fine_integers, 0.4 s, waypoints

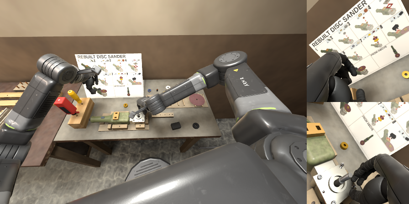R 407 -65 81, 2 1 -100, 97 25 2, 13, tips 15 33 125, 24 61 126, 7 61 125, -9 41 66, -21 39 59. L 517 140 235, 0 0 -100, -98 18 0, 17, tips 17 -24 106, 17 -69 107, 6 -44 74, -10 -40 66, -22 -40 59. Base. Head -17 53. Camera 66 -22 640, 56 -18 -81, -30 -95 0
40730,-6525,8107,19174,24776,246,1288,1498,3300,12468,2371,6071,12600,677,6105,12542,-947,4077,6596,-2138,3895,5943,51746,14019,23528,20085,-24129,33,1726,1740,-2432,10622,1699,-6922,10739,643,-4394,7439,-1000,-4005,6587,-2183,-3954,5915,0,0,0,-3036,9335

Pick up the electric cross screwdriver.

40703,-6558,9359,19169,24773,246,1328,1504,3315,12471,2371,6132,12602,675,6113,12540,-949,4081,6611,-2119,3896,5927,51736,14003,23539,20087,-24132,24,1734,1700,-2430,10686,1675,-6913,10740,641,-4394,7429,-1004,-4002,6560,-2134,-3964,5859,-5,11,4,-3027,9326
